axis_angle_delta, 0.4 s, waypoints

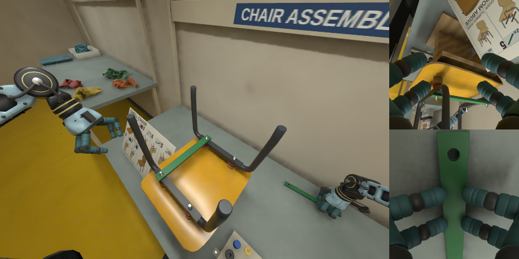R 383 -586 696, 0 0 -100, -83 56 0, 13, tips 19 -15 107, 19 15 107, -19 15 107, -19 -15 107. L 386 306 1059, -7 -45 -89, 99 -16 0, 54, tips 19 35 117, 19 -35 118, -19 -35 118, -19 35 118. Base. Camera 134 7 1395, 72 6 -70, 8 -100 0

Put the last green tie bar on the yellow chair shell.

right position: 0.0 0.4 6.9; rotation: 0.97 0.18 -0.15 0.4; gripper: 0.0; thumb: 0.0 1.0 -0.8; index: 0.0 -1.7 -1.3; middle: 0.0 -1.7 -1.5; ring: 0.0 1.6 -1.3
left position: 0.0 0.0 0.0; thumb: 0.0 0.0 -0.1; index: 0.0 0.0 0.0; middle: 0.0 0.0 0.0; ring: 0.0 0.1 0.0
base: 0.0 0.0 0.0
